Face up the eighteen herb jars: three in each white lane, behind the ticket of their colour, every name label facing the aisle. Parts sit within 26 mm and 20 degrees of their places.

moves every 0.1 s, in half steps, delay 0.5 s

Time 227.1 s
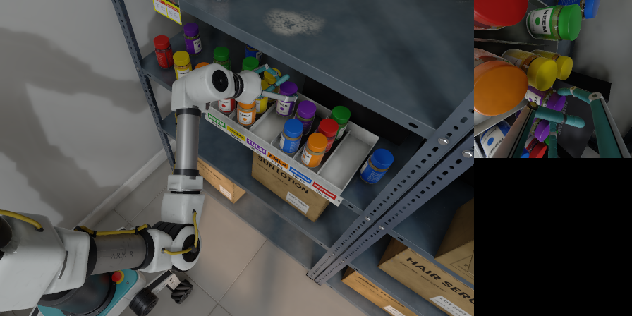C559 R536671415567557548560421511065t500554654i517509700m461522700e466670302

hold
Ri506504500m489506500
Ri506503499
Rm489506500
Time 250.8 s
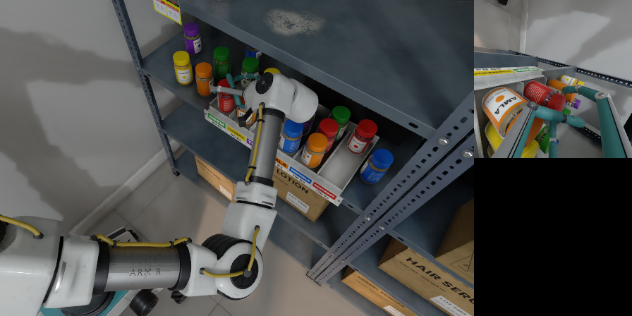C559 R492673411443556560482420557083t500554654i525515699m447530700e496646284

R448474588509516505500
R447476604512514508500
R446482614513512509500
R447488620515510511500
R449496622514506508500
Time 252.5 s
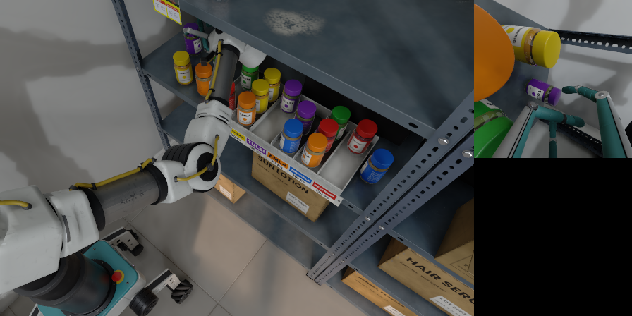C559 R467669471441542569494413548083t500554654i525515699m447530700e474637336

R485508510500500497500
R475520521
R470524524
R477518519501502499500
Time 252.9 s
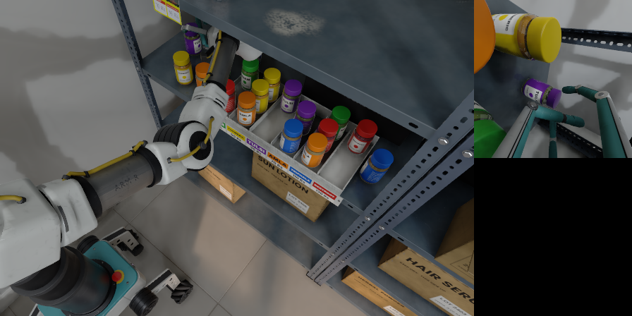C559 R466670474440544567492413549083t500554654i525515699m447530700e473635339

R486508509
hold
R496498499
R496498499
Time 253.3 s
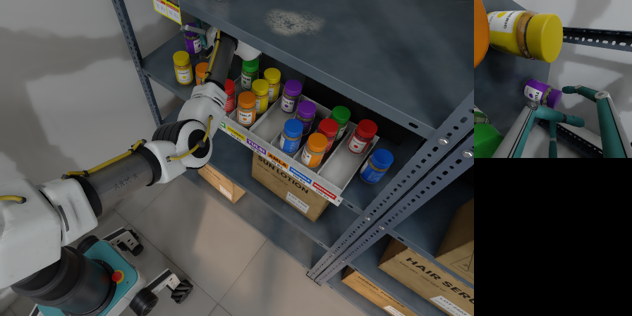C559 R463672476441544567491413549083t500554654i525515699m447530700e470633342

hold
Ri495497501m510494500
Rm511494500
Ri494496500m511494500
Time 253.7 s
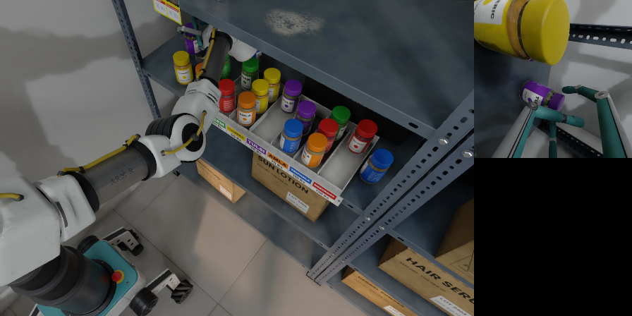C559 R462674478441544568492413549083t500554654i525515699m447530700e469634343

Ri493496499m510495500
Ri493496499m509495500
Rm510494499
Ri493497499m511494498
Ri491498499m511494499
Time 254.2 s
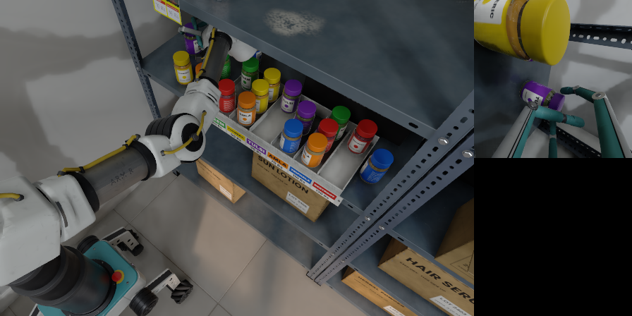C559 R462674478441544568492413549071t500554654i520512700m457524700e469634343

Ri490499498m511495498
Ri488500498
Ri486501496m512496498
Ri485501496
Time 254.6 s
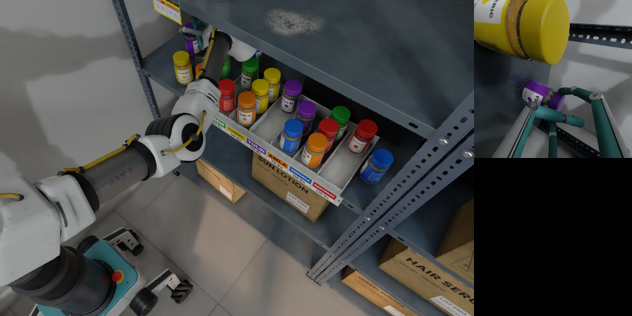C559 R462674478441544568492413549066t500554654i519509700m462522699e469634343

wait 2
R499486499
R497478497
R497476497
hold
R496492499
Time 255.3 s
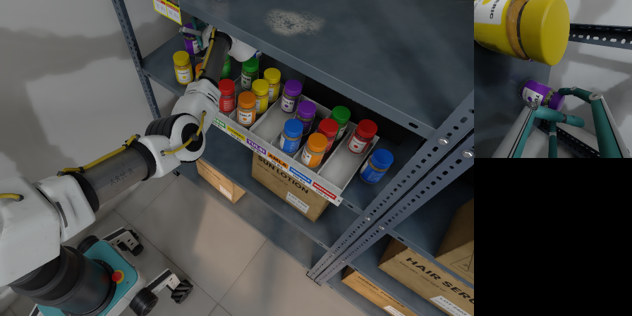C559 R461674478441544568491413549066t500554654i517510701m462522699e469634343

hold
hold
R487490488500502500500
R474484476500506500500
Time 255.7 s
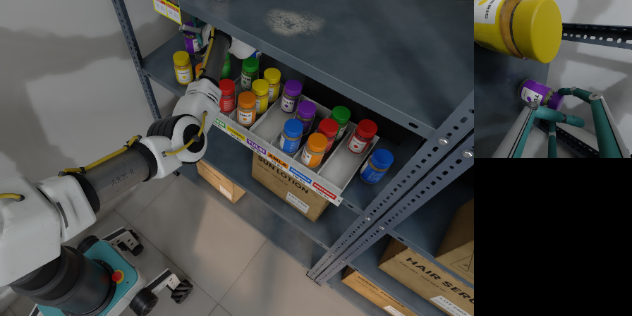C559 R462672478441544568491413549065t500554654i517509700m461521699e470634342

R459478459500510500500e528568425
R446472447501514501500
R435470435501516501500
R426470426501520501500
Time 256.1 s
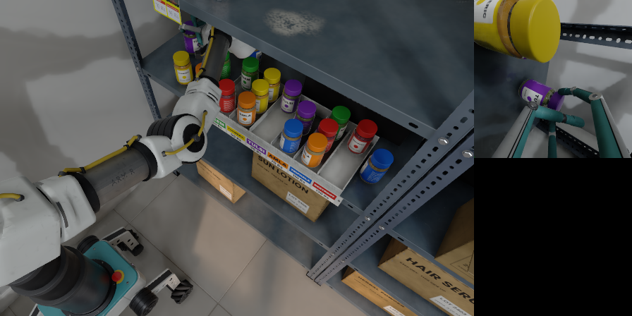C559 R461671478442544568492413549065t500554654i517509700m461521699e470634342

R423472418500522500500
R423478412500524500500
R430484408500526500500
R440490406500528500500
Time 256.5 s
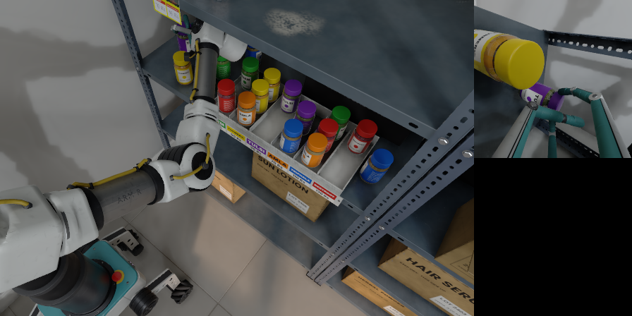C559 R454668470447544572495413550065t500554654i517509700m461521699e475647327

R455494404500530500500
R471496405500532500500
R494498407500534500500
R513498406500536500500
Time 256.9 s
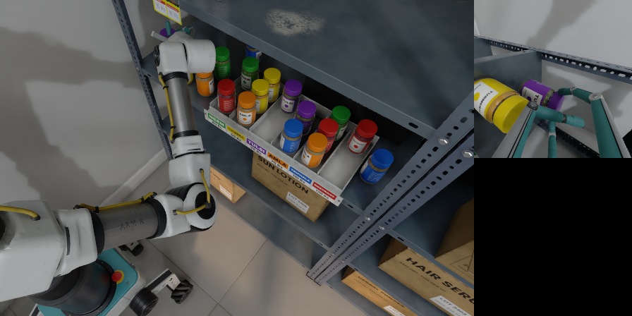C559 R442664456458545579502414550065t500554654i517509700m461521699e474660311

R535502407500536500500
R549502406499536499500
R563504406499536499500
R574504405499536499500
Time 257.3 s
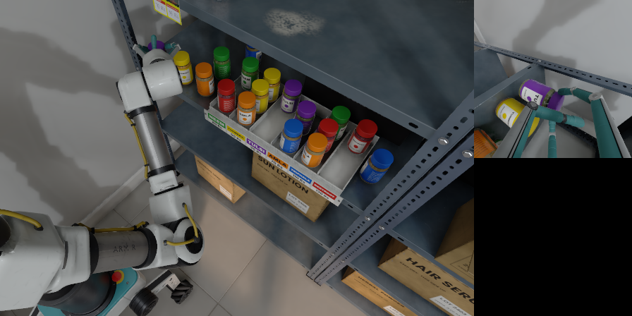C559 R438664440474545585512414549065t500554654i517509700m461521699e465672297

R586504405499538499500
R593502406499538499500
R597502407499538499500
R600500410500538500500
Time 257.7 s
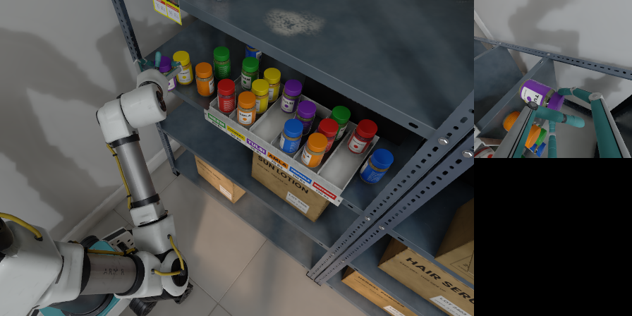C559 R447665424493546589522414546065t500554654i517509700m461520699e458679282

R603500413500538500500
R606500415499538499500
R605498422499536499500
R603498430499536499500
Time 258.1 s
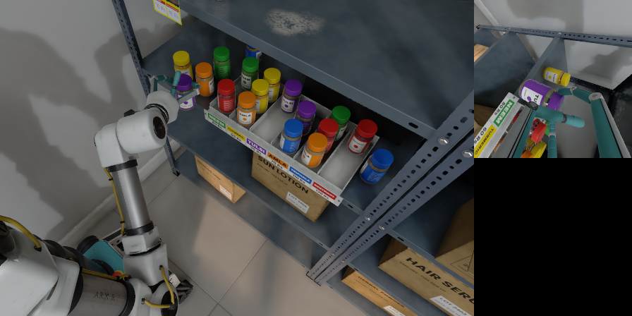C559 R464666407513546588532414541065t500554654i517509700m461521699e454681267

R597498443500536500500
R594500454500536500500
R587500474501536499500
R582500494500534497500
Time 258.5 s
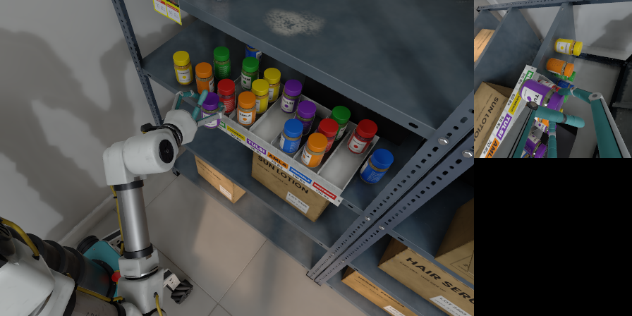C559 R484666391532547582540415533065t500554654i517509700m461520699e451681256

R570500521500534497500
R561502543500532497500
R553506566501530499500
R550508579503528497500
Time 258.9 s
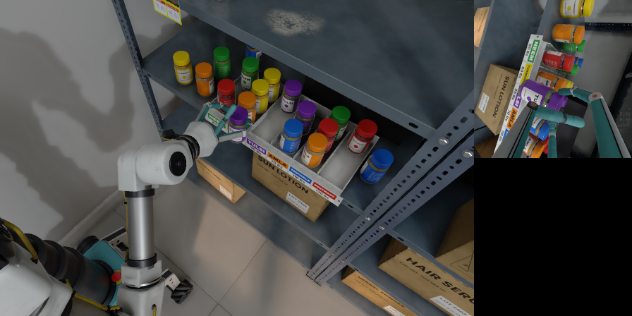C559 R502667382548547574547415524065t500554654i517509700m461520699e449682255

R548510583503526497500
R547514582503522497500e502490598
R544516570501518499500
R538518557500514497500
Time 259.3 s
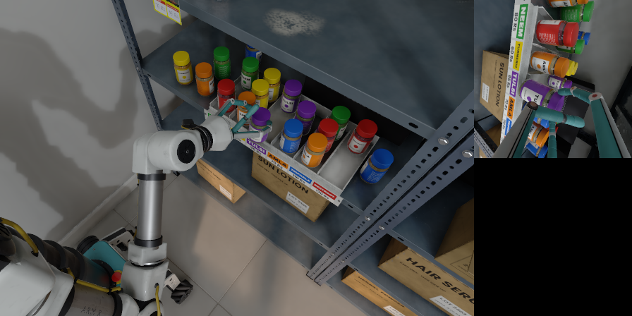C559 R515668387562546564549414514065t500554654i517509700m461520699e447684270

R524516536500510497500
R511512518
R503506506
hold
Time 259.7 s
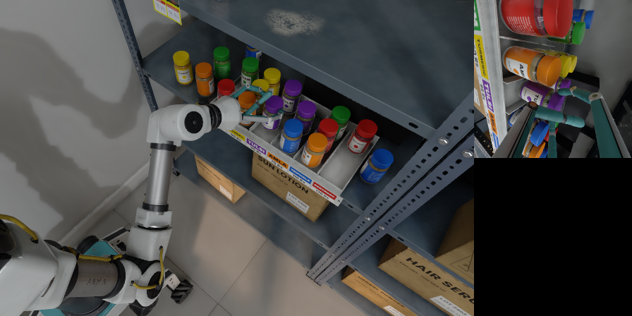C559 R525670401571545555550414506065t500554654i517509700m461520699e446683288

hold
hold
Ri506503499m489506500
Ri505503499
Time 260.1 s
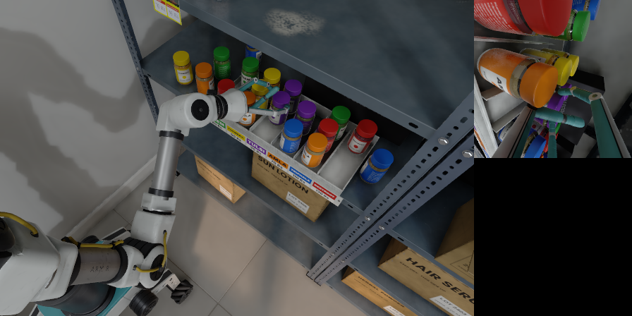C559 R529673405573544551549413504065t500554654i517509700m461521699e446682293

Ri505503499m489506500
Ri507504500m489506499
Ri504503500m495504500
Rm499502500
hold
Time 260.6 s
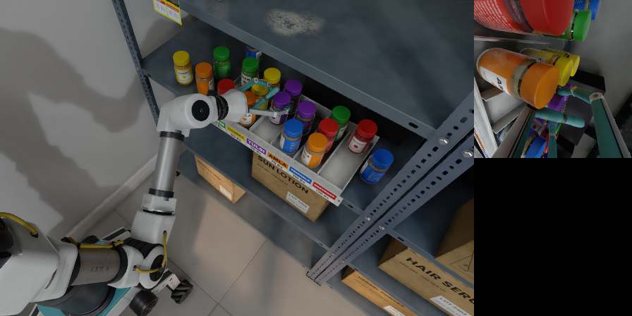C559 R529673405573544551549413504073t500554654i520511699m454525699e446682293

hold
hold
R488484495499498504500
R482472487495496509500
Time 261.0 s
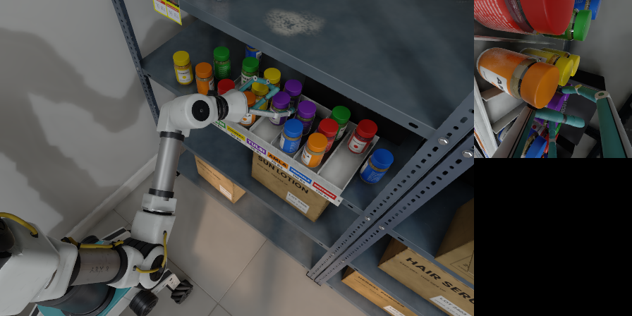C559 R529673405573544551549413504083t500554654i525515699m447530699e446682293

R485462467491494513500
R494464448488494516500
R507470430485496519500
R517474420484498520500e543486488
R522480417482500522500
R525484420484502520500
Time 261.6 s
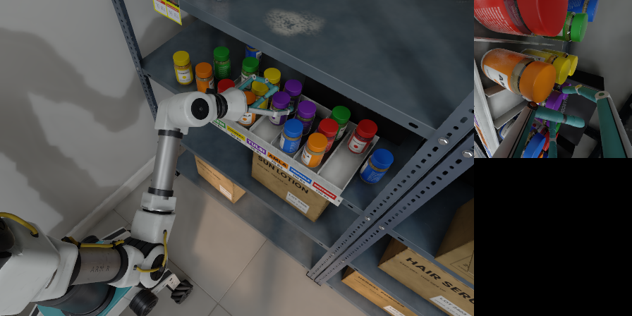C559 R527670403571548552553415507083t500554654i525515699m447530699e447682294

R523488431487504518500
R518492446488504513500
R509494467
R502496486496502504500
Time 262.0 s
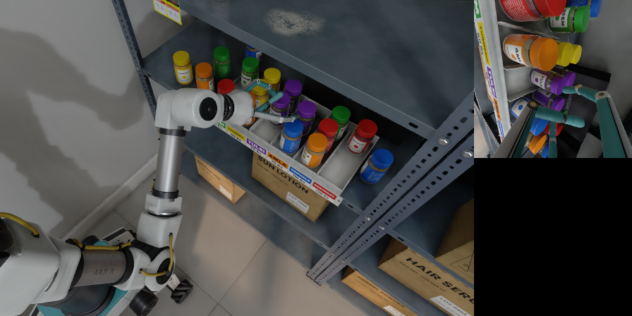C559 R529667390563561548562423515083t500554654i525515699m447530699e453680291

hold
hold
hold
R503516503
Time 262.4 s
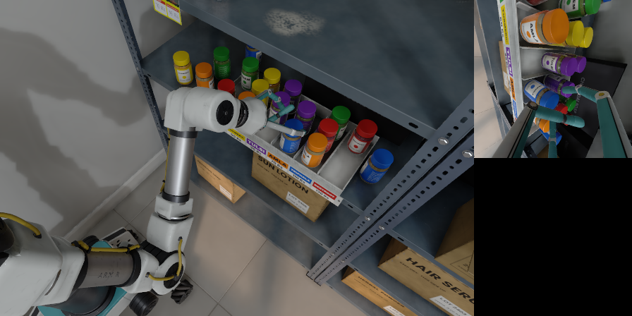C559 R532666379558569543569430519083t500554654i525515699m447530699e458678291

R507532507
R507538507
R506528505501500499500
R502514504
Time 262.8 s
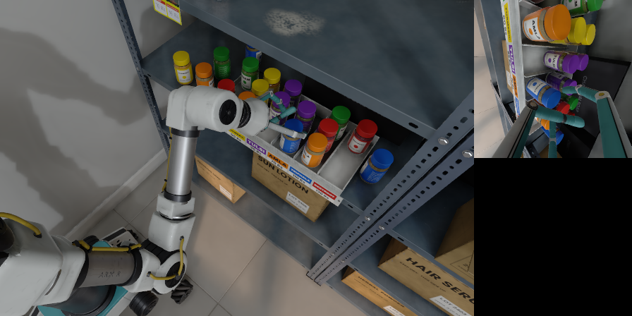C559 R532666379558570542570431519083t500554654i525515699m447530699e458678291

hold
R497500500
hold
hold
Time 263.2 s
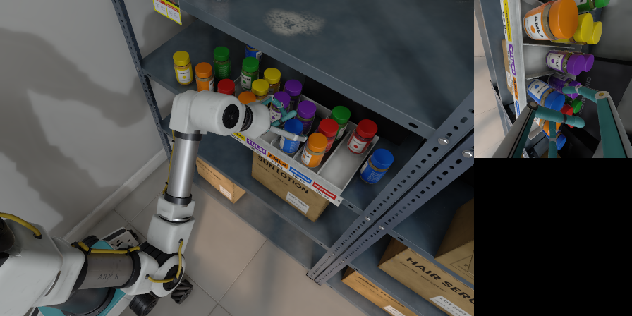C559 R534672380558570542570431519083t500554654i525515699m447530699e456679289

Ri494496500m510495500
Ri495497501m511494500
Ri495497501m511494500
Ri494496500m509495500
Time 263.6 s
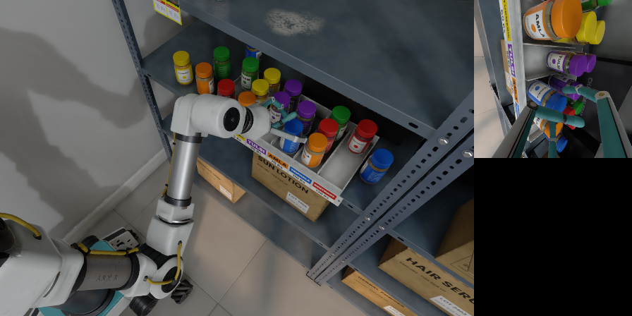C559 R534673380558569542569430519083t500554654i525515699m447530699e456679289

Ri493496499m508496500
Rm509496500
Ri492497499m509496500
Ri491498499m510496499
Rm511496499
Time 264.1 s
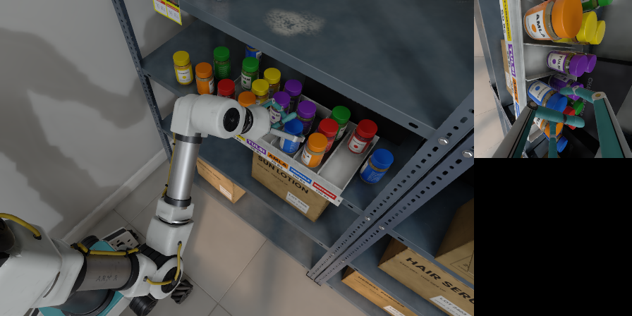C559 R534673380558569542569430519070t500554654i520512700m458524699e456679289

Ri488499498m512496499
Ri486499496
Ri486500496
hold
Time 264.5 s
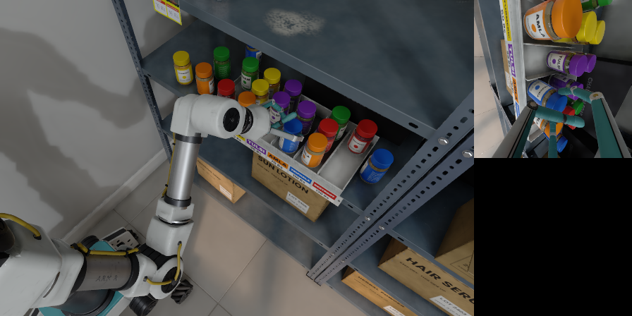C559 R534673380558569542569430519066t500554654i517509701m461522700e456679289

R497496500
R499480499
R499464499
R500464500
R497476500
R497490500
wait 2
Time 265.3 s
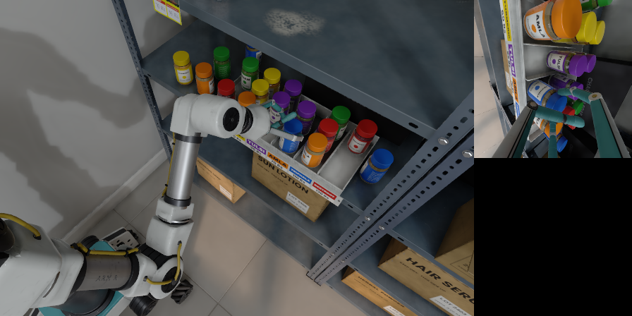C559 R534672380558570542569431519065t500554654i516508700m460522700e457679290

hold
hold
R485490489500498500500
R474486476500494500500
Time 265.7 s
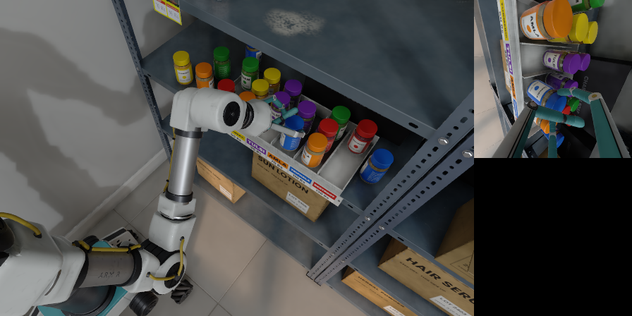C559 R534668380558570542569431519065t500554654i516508700m460522700e458678291

R464482459500488500500e498508458
R460484449500484500500
R456484451500482500500
R447488460499480501500
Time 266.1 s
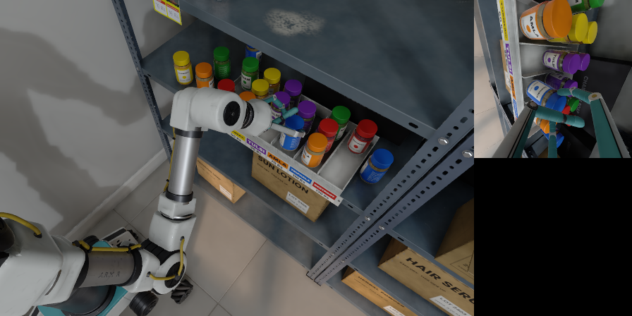C559 R534668380558570542569431519065t500554654i516508700m460522700e457678291

R435488476497480500500
R426490492497478500500
R414490510500476500500
R405492526500474500500
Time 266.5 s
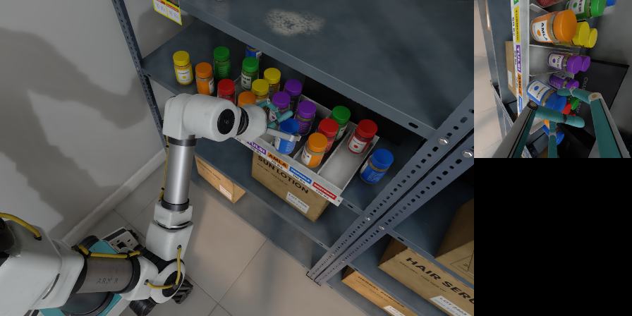C559 R528666374555570547568431524065t500554654i516508700m460522700e456680283

R397494541500474500500
R393494554500474500500
R389494564500472500500
R388494571500472500500
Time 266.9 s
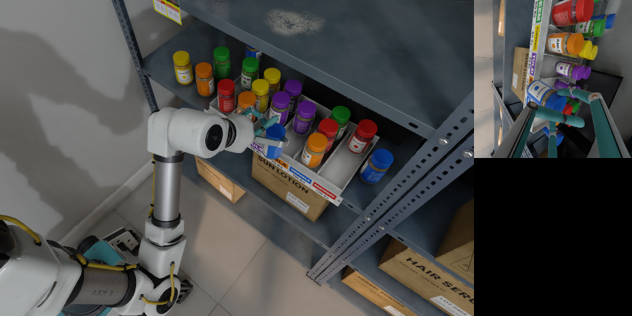C559 R517665370549570552565431533065t500554654i516508700m460522700e453682279

R384496578500472500500
R384498584500472500500
R386500588500470500500
R387500592501470501500
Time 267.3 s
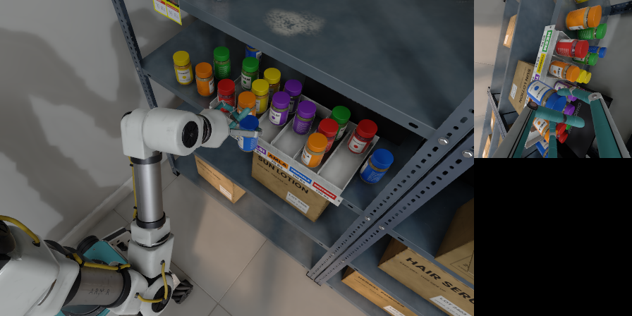C559 R499664378540570559559431542065t500554654i516508700m460522700e449683282

R390502595501470501500
R393502598501472501500
R398504599500472500500
R402504600500472500500e491484557
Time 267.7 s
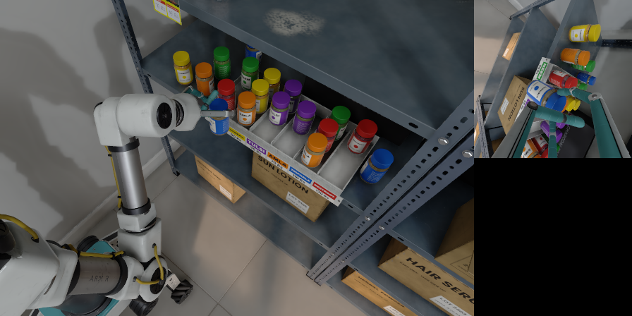C559 R479664392530570565551431551065t500554654i516508700m460522700e445683290

R410506600501472499500
R420508598503472500500
R430508596501474501500
R441510593501474501500
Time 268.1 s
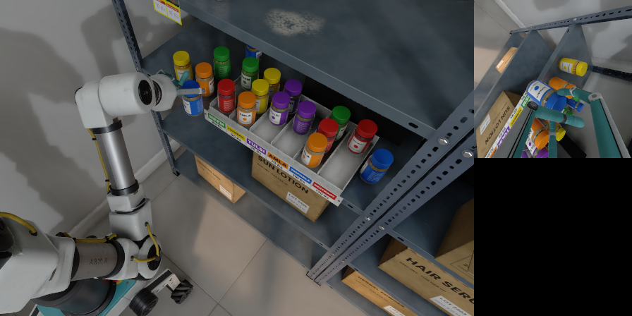C559 R460665409518570569542431559065t500554654i516508700m460522700e441681301

R457510588501476501500
R472512583503476500500
R487512575503480500500
R500514565503482500500
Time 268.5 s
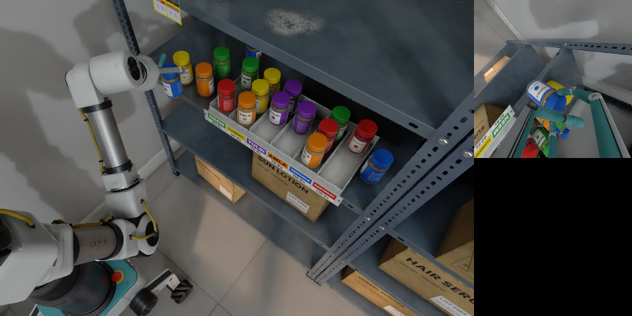C559 R444666427506570571531431565065t500554654i516508700m460522700e440678311

R510516551500486500500
R517516538500488500500
R516514521
R512510508
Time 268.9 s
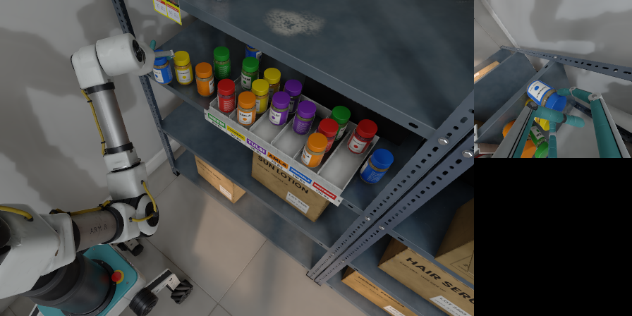C559 R437669443496570571522431569065t500554654i516508700m460522700e441673320

hold
hold
R499498499501500499500
hold
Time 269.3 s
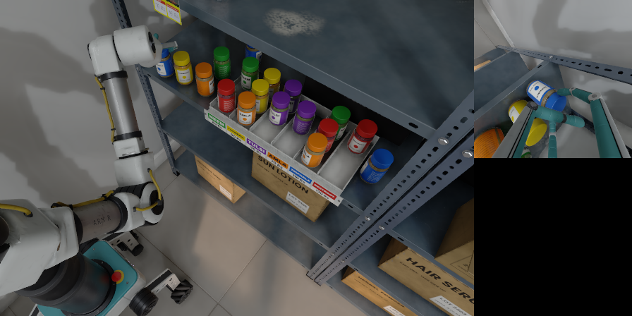C559 R439672452489570571516431571065t500554654i516508700m460522700e445670323

R497498500
R497498500i506504500m489506500
Ri506503499
Rm489506500
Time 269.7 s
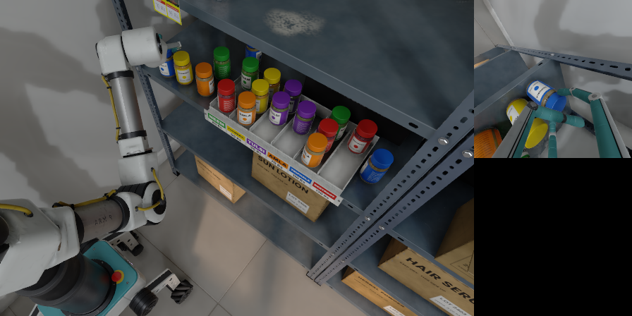C559 R440673452489570571515431571065t500554654i516508700m460522700e445670323

Ri507503500m491505499
Rm497503499
Ri503503500
Rm502500500
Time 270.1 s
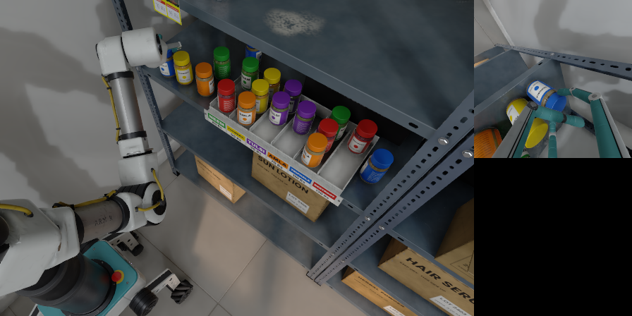C559 R440673452489569571515430570069t500554654i517510700m456524700e445670323

Ri500501500
hold
hold
R498484496500502500500
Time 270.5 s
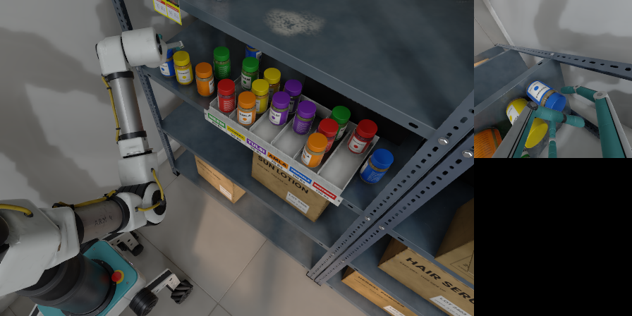C559 R440673452489569571515430570083t500554654i525514699m446530699e445670323

R500468492500506500500
R509458481500512500500
R523458472500518500500
R542466460500526500500
R558472450500532500500
R573478442500538500500
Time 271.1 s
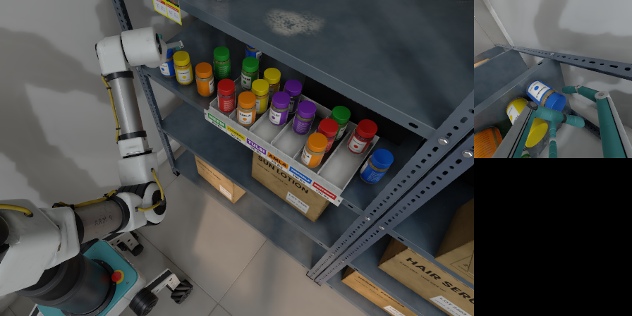C559 R440671452490569571516430570083t500554654i525514699m448530699e445670323

R583482437500542500500
R594490431500546500500
R603494430499550499500
R610498428500552497500
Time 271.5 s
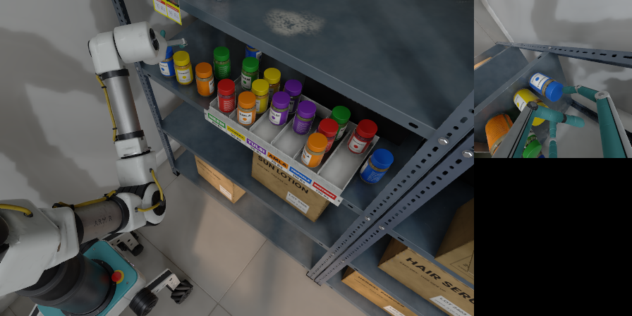C559 R447665446500569572525430567083t500554654i525514699m448530699e445671322

R615500429501552499500
R619502430501554499500
R623504432501554499500e516506477
R625504436501554496500e521502484
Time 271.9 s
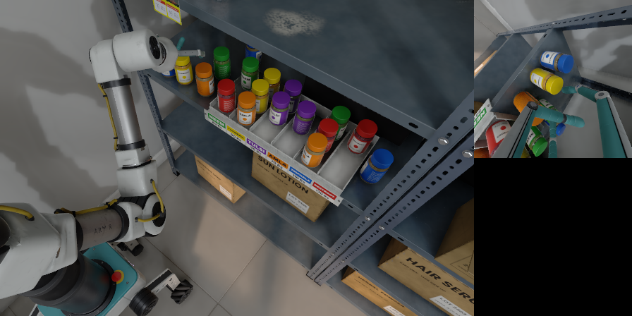C559 R464663434518569570542430558083t500554654i525514699m448530699e445674316

R625506439501552496500e524500486
R624506443501552496500e522496493
R623504447503550497500
R618502452503548497500
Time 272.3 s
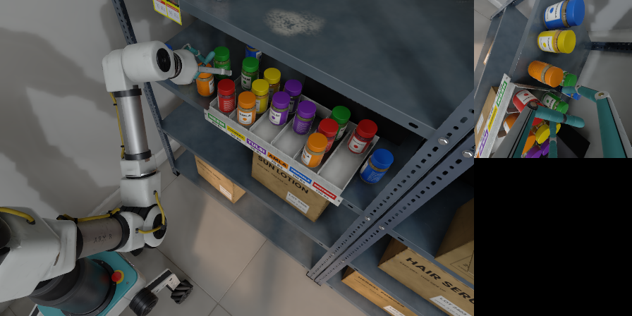C559 R487664421539569561558430541083t500554654i525514699m448530700e446676312

R613502457501544496500
R605504463501540496500
R599502469501536496500
R587502474501532496500e530480509
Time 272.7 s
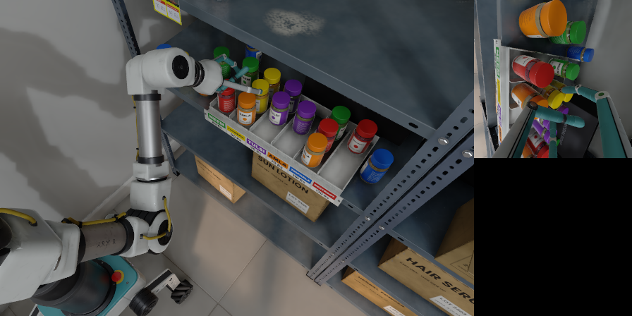C559 R510665410557567547567429521083t500554654i525514699m448530699e450675310

R574502479501526496500
R559500484501520496500
R542500490500514497500
R524496495500508497500
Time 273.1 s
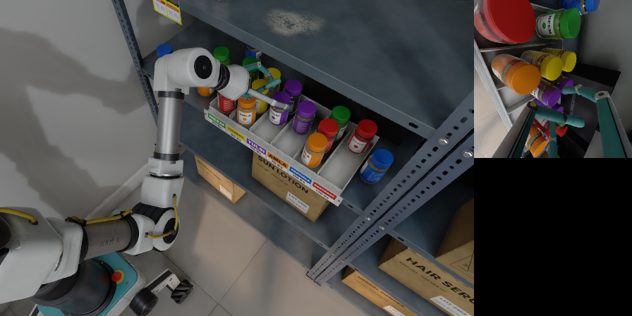C559 R530666402568566532569427503083t500554654i525514699m448530699e454673312

hold
hold
hold
hold
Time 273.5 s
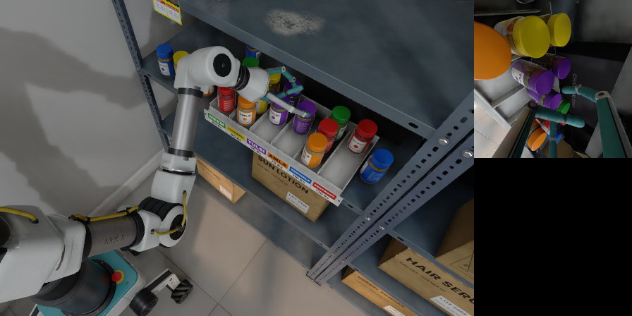C559 R542667398573565522567426494083t500554654i525514699m448530700e458670313

hold
R501516501
R506532503501500501500
R507538504
R506528503
R501514501
